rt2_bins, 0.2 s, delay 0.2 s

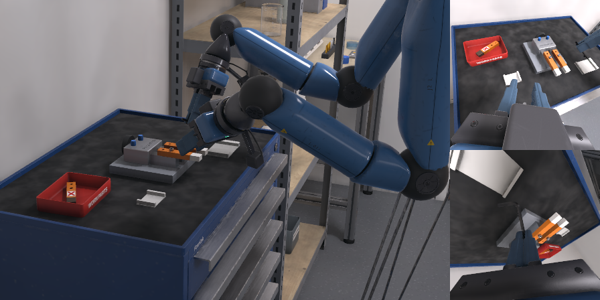R 567 -41 93, 17 48 -86, -75 63 20, 4. L 478 216 136, 69 -38 -62, -48 -88 0, 30. Base. Camera 19 1482 639, 28 -89 -35, -95 -31 4

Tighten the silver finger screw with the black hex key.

0 145 143 140 164 174 103 254 128 128 128 128 128 128 173 128 128 128
